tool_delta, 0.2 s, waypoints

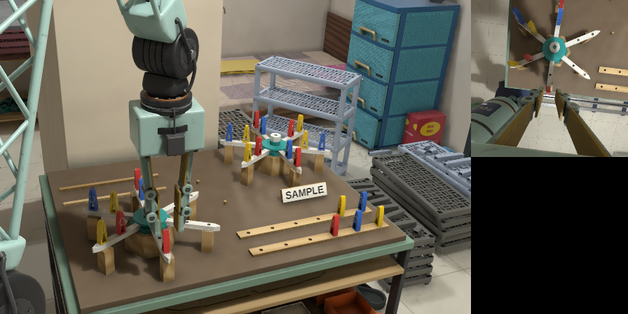R -103 609 929, 0 100 0, 93 0 37, 32. Base. Camera 1538, 2 45 89, 100 -5 0

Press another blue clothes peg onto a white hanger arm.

R502532483500499500500 B500500500
